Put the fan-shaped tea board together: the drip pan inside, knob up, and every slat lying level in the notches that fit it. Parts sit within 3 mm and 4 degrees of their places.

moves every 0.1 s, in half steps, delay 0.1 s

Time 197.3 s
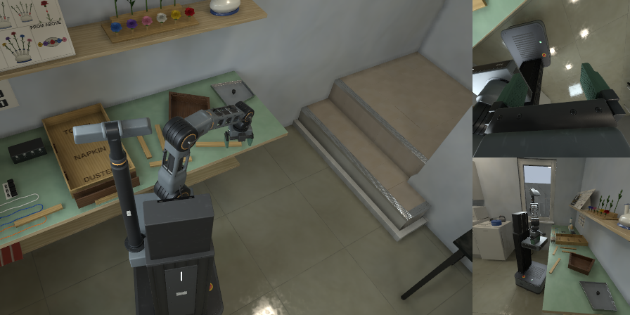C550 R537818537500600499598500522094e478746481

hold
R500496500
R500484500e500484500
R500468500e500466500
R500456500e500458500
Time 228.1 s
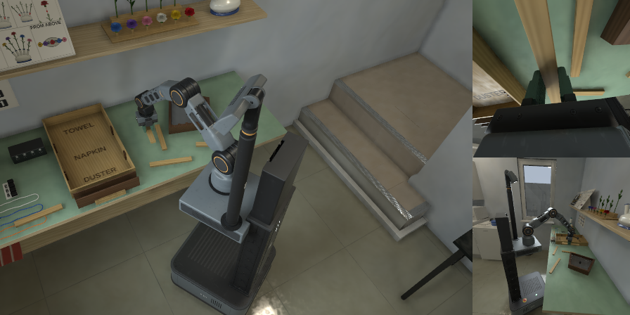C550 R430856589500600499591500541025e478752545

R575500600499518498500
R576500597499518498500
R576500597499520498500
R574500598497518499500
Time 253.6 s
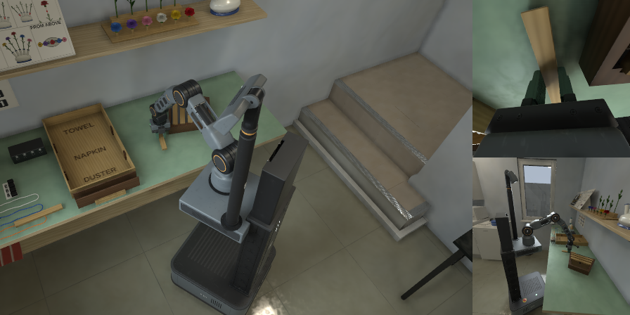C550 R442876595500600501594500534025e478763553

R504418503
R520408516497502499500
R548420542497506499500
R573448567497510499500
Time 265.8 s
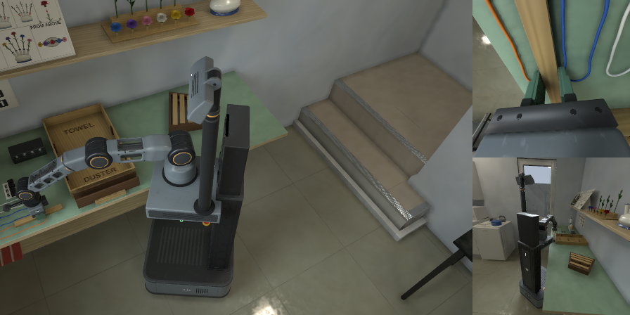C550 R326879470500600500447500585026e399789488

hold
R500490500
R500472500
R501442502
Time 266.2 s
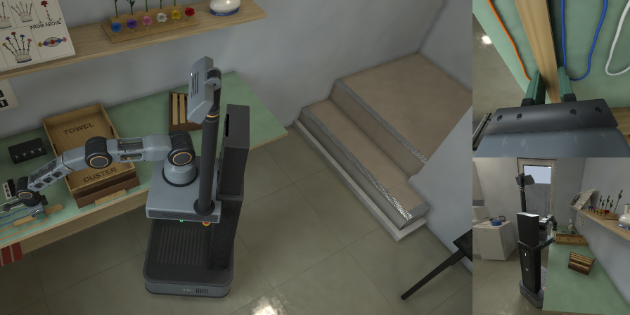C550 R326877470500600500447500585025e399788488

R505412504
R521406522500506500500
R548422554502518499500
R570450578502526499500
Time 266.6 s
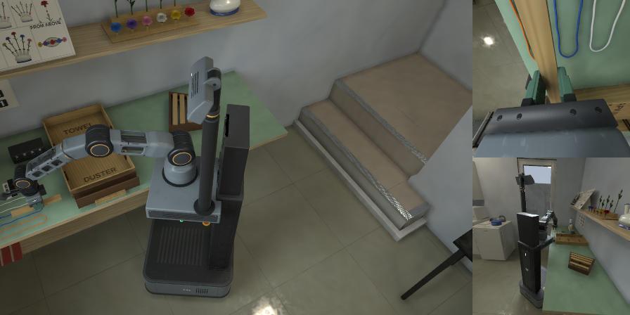C550 R330860474499600500450500587025e402773490

R581478590501530497500
R588496593501532497500
R589502595501532497500
R590502597501534497500
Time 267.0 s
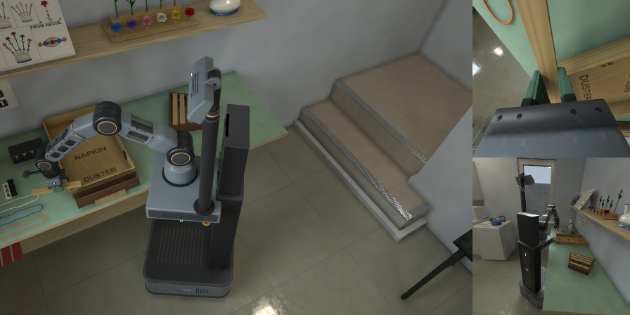C550 R348855493500600500471500596025e411752499

R588500598501534497500
R587500596501532497500
R589502595501532497500
R588502598502534499500
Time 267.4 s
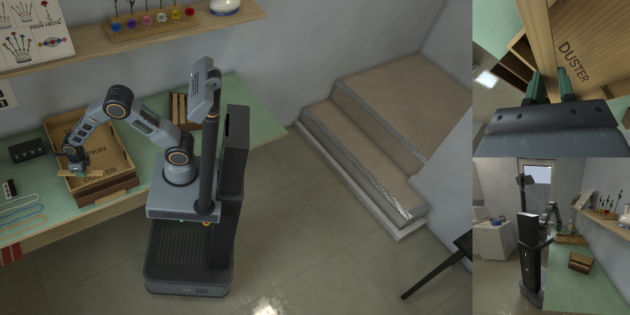C550 R368855514501600500496500600025e420741509

R587500596502532499500
R587500596501532497500
R587500596501532497500
R587500596499532498500
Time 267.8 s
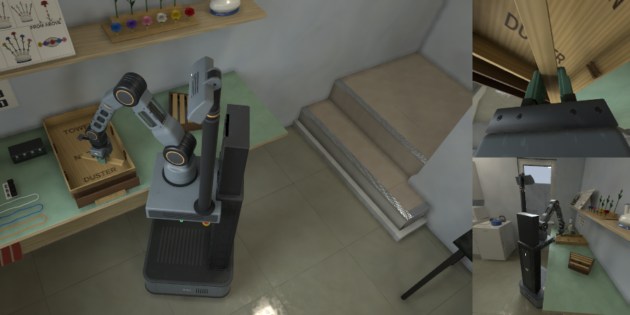C550 R390855538502600499523500597025e431733523

R587502596500534500500
R590502597502534499500
R590500597501532497500
R587500596501532497500
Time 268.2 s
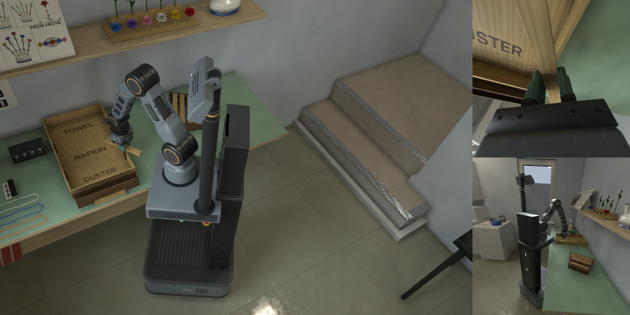C550 R407855556502600498544501590025e438731531

R588500598501532497500
R588502598501532497500
R587502596501532497500
R588500598501532497500
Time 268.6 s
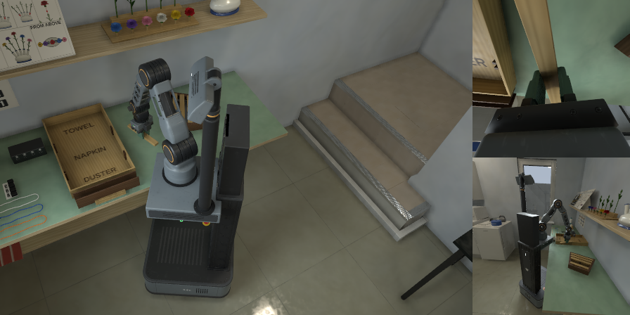C550 R426855577502600497565501576025e448731542

R588500598501532497500
R588500598501534497500
R588500598501534497500
R588502598499532498500
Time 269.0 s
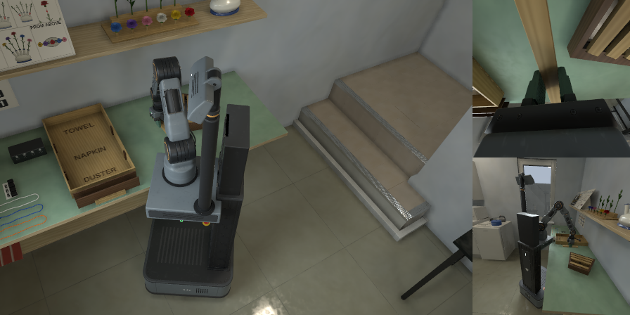C550 R446855598502600497582500557025e458734553

R588502598500532500500
R591500599502532499500
R590500597501532497500
R588500598499532498500
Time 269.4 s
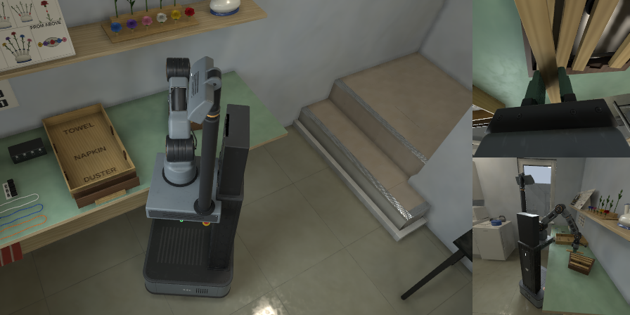C550 R466855619502600495593500536025e468741563

R587502596500532500500
R578512585500528500500
R557532562500520500500
R532540537502512499500
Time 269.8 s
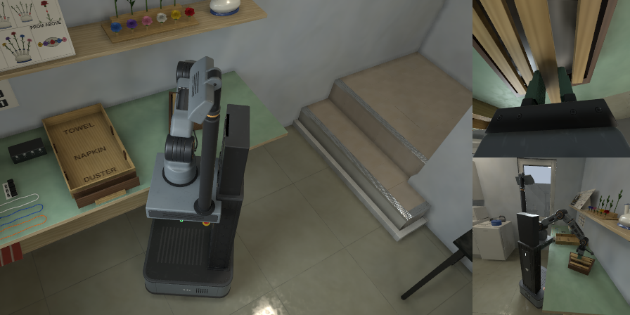C550 R484858639500600494599500513025e479756575

R513530516502506499500
R503516505
R501508502
hold
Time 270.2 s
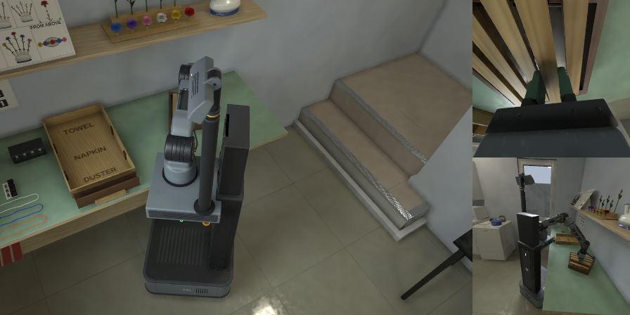C550 R486862641501600494599500510025e479760577

hold
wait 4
R501504493
R502508487
R502514492
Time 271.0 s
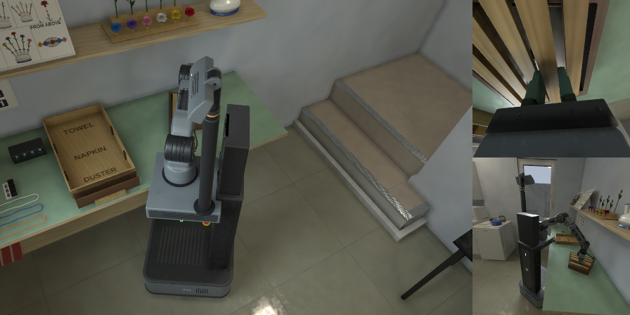C550 R486863640501600495599500510025e480760577

R501518497
R501514502
R500508504502500499500
R499506503504500500500
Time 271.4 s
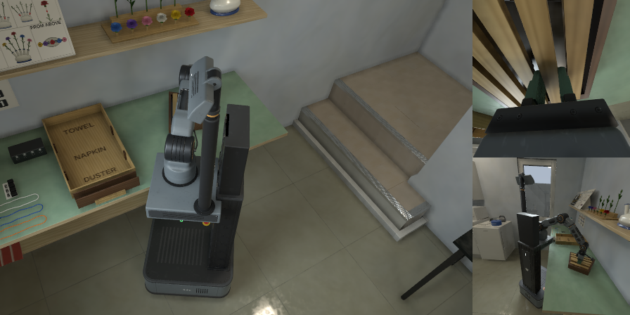C550 R487866640501600495599500510025e480762578

R500508500507500501500
R500508500507500501500
R500506500504500500500
R500504500
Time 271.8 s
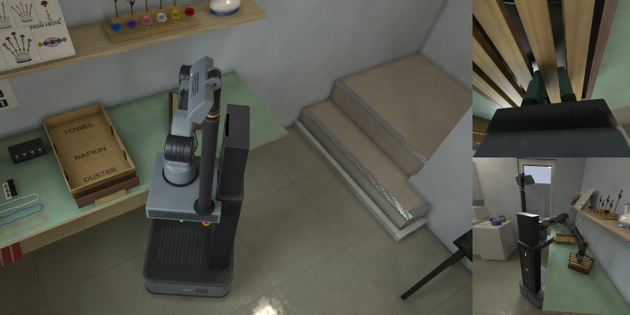C550 R487868640500600499599500511025e480761578

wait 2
R499500498500500500510
R499500498500500500505
hold
R500500500
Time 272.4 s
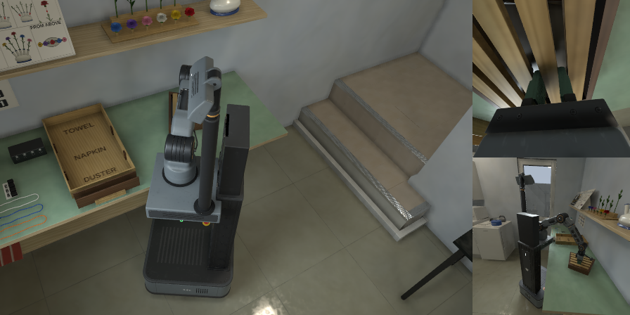C550 R487868640501600500599499511025e480761578

hold
hold
R500498500
R500486500
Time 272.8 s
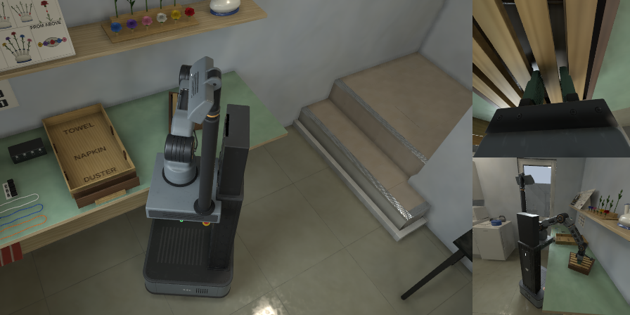C550 R487868640501600500599499511030e480761578

R500470500
R500448500
R499428498
R501416493
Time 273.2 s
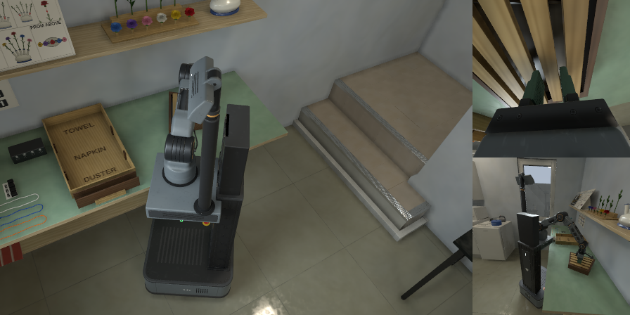C550 R487859640501600500599499511030e480754574

R501414486
R503420469
R505434451
R506454449
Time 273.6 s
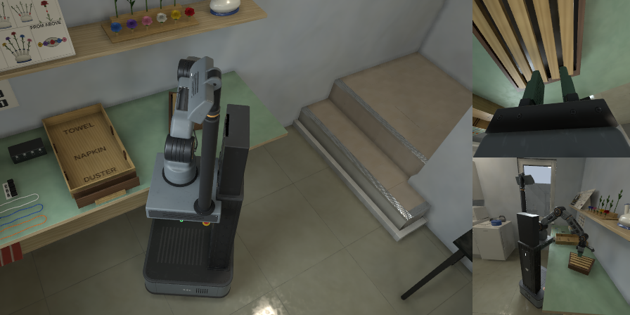C550 R487843636501600500599499511030e479745567

R504476457
R503490473498500501500
R501494486
hold
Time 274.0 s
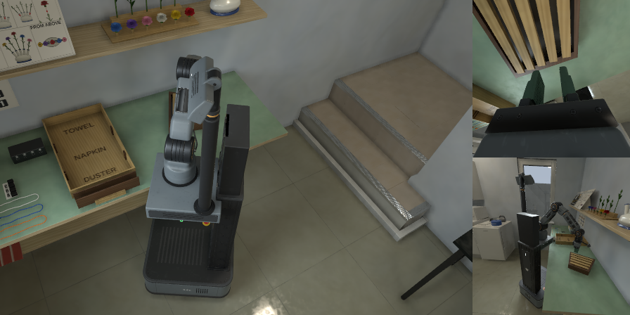C550 R488836627500600500599500511030e479737558

hold
hold
hold
hold
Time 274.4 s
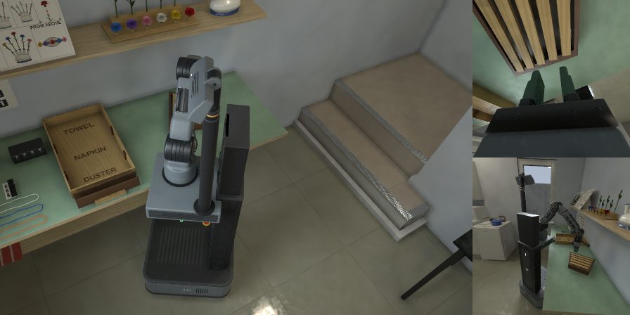C550 R488836626500600500599500511030e479736558

hold
hold
hold
hold
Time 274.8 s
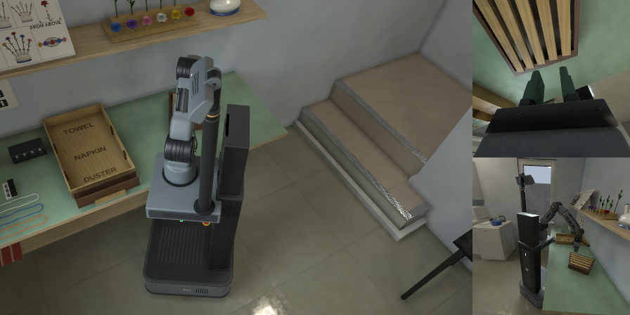C550 R488836626500600500599500511030e479736558

done
